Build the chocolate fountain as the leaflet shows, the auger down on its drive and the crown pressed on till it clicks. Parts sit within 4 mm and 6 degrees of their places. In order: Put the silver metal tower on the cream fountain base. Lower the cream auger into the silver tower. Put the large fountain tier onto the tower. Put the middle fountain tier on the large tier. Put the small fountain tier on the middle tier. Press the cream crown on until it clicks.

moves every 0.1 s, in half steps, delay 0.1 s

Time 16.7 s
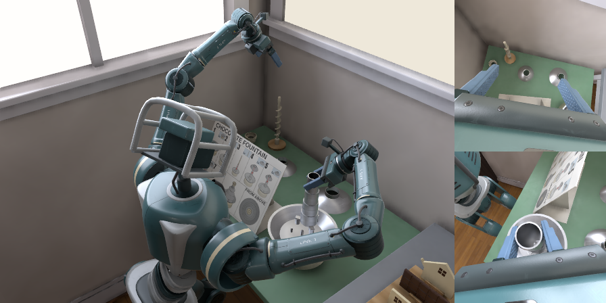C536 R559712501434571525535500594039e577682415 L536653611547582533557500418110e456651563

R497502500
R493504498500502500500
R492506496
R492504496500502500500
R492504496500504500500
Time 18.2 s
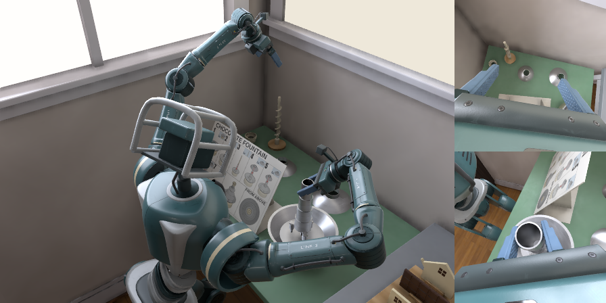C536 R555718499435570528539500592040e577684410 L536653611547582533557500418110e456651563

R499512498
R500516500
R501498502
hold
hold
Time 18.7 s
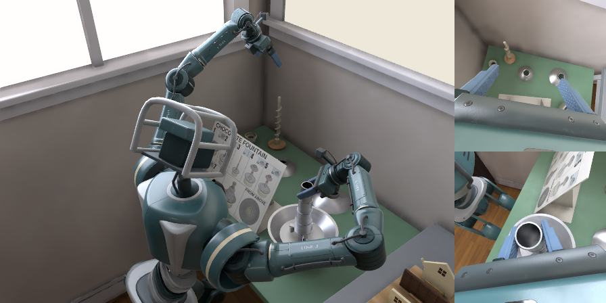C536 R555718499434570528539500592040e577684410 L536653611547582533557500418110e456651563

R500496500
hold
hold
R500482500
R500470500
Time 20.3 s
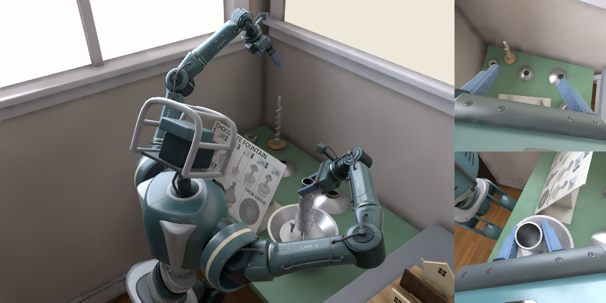C536 R555717499434570527538500592040e577684410 L536653611547582533557500418110e456651563

R500508500
R500508500
R500508500
R500508500
R500508500
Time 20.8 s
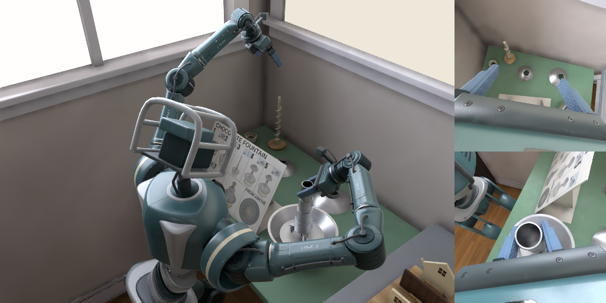C536 R555719499434570527538500593040e578685410 L536653611547582533557500418110e456651563

R500510500
R502510499
R502506499
R500502500
hold
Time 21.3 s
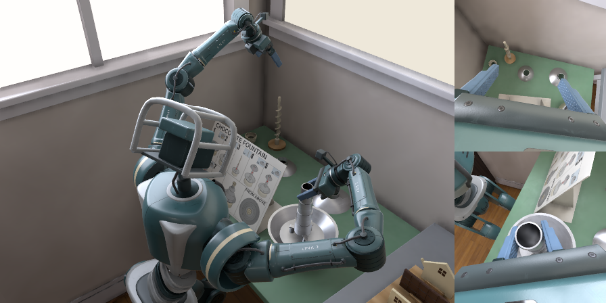C536 R555721499434570527538500592040e578686410 L536653611547582533557500418110e456651563

hold
R500498500500500500500
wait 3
R500502500500500500526 L505522516502494496460
L511546534506488491460
R498502501 L515574554510484487460
R502500499 L519590566515478484460e460542547
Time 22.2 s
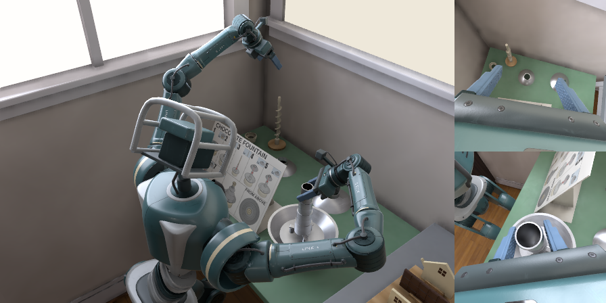C536 R555721499434570527538500592057e578687410 L538662618549578540563500423089e451655568

R520490493 L521596572516476481460
R542478483 L522596573516476481460e483550540
R555470469 L521596572516478485468e497552537
R557470455 L519596573516478485500e507554532
R541486435 L519590568518478487500e516548525
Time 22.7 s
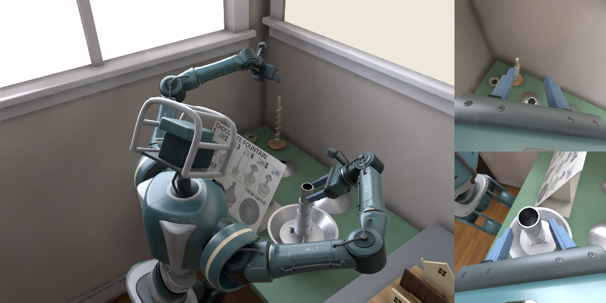C536 R565716493434570527538500592066e577686407 L544689638548562562579500438044e447668579

R523506413 L518584564516480488500e522550523
R512518399 L519578558514482489500e530546517
R505524396 L516570555511486492500
R501526394 L519556546508492497500
R499528391 L516542535504496499500
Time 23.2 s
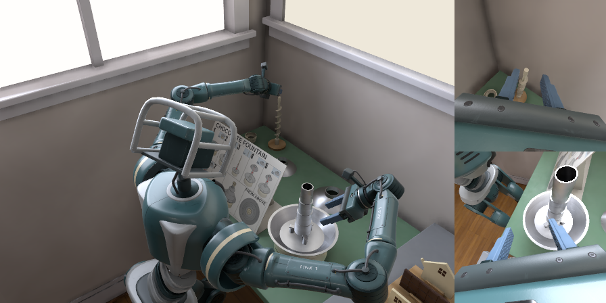C536 R569720466435570528538499592066e572692384 L548709653543551575587500450039e456680583

R498530390500498500500 L509522518
R498530390
R497528392 L500498500
R496528398498498501500
R498522417
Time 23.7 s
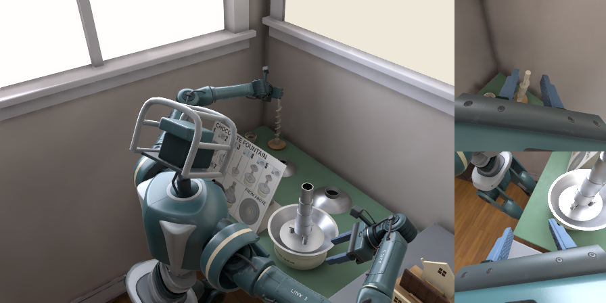C536 R568728437435570527538499593066e558702364 L550712656542550576587500451039e458682583

R499516441
R498508471
hold
R503500500
hold
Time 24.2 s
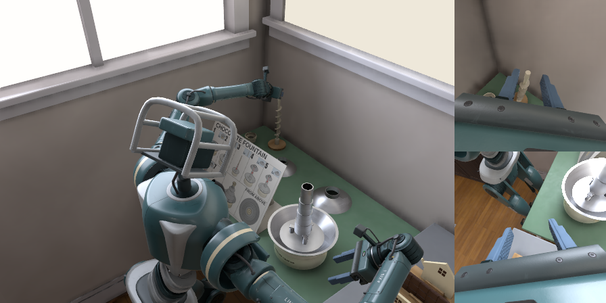C536 R568730429434571527537500593066e554705360 L550712656542550576587500451039e458682583

L501502502
L506514511
L511528522
L515538526
L515536526502500499500
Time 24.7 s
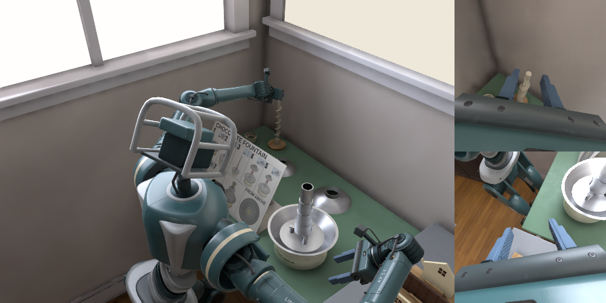C536 R568730429434571526537500593066e554705360 L552717660542550576587501451039e462685583

L515532524
L512530523
L513526520
L510522520
L506512511
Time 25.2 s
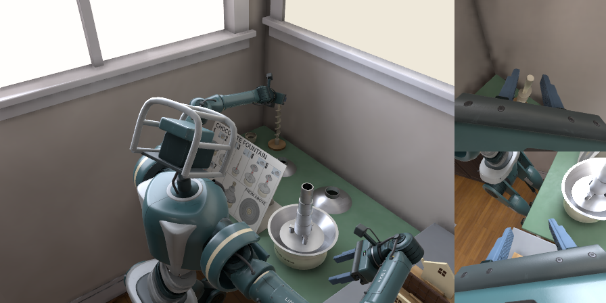C536 R568730429434571526537500593066e554705360 L555725666543549576587500451039e470692581

hold
hold
hold
hold
L500500500499500498461
hold
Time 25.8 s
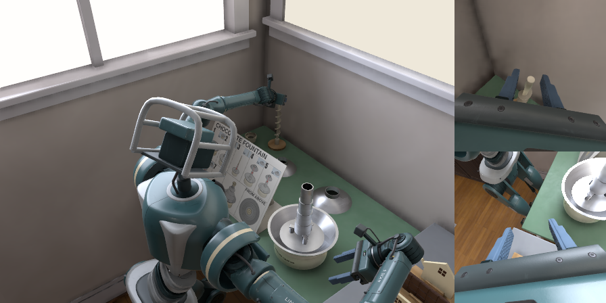C536 R568730429434571526537500593066e554705360 L555725666543549576587500451033e470693581

L500500500500500500500
hold
hold
hold
L500486500
